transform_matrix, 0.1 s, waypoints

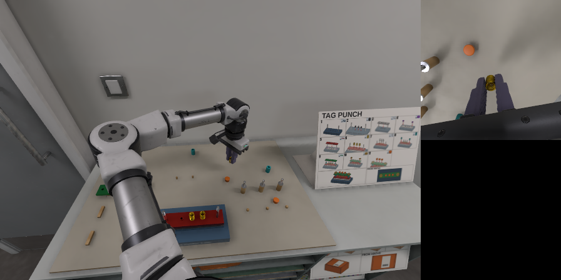R 748 -134 959, 0 1 -100, 80 60 1, 15. Base. Head -5 39. Camera 256 -7 1462, 78 -7 -63, -8 -100 0
matrix: -0.596 0.803 0.003 0.748 0.803 0.596 0.006 -0.134 0.003 0.006 -1.000 0.959; gripper: 0.015
base: 0.000 0.000 0.000
head: -0.084 0.679

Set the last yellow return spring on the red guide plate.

matrix: -0.454 0.891 -0.009 0.689 0.891 0.454 0.000 -0.083 0.004 -0.008 -1.000 0.971; gripper: 0.000
base: 0.001 -0.001 0.000
